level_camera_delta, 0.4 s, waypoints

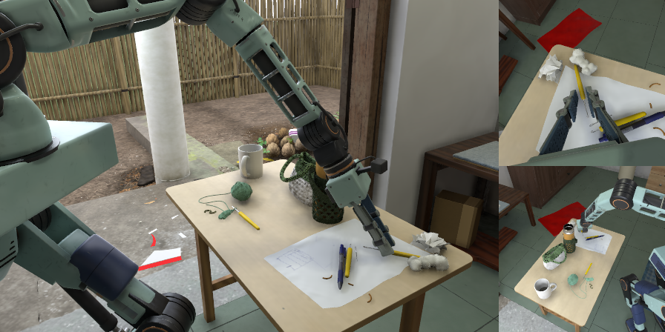R 273 463 678, 49 84 -23, -40 -1 -91, 21. Camera 489, -1 38 93, 100 4 0

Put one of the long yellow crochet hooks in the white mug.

R500503500501501501490
